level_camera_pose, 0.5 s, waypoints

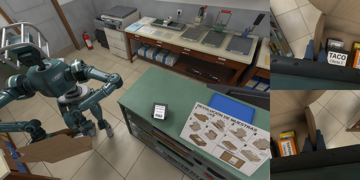R -614 786 190, 14 88 -46, -96 0 -29, 9. L -382 785 269, 14 88 -45, -96 0 -29, 9. Base. Camera 1786, -8 76 64, 100 10 0
R346696298514588454404500471009 L404696317514588455404500471009 B500500500

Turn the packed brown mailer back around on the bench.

R347696298514588455404500471007 L404696317513588454404499471007 B651489681
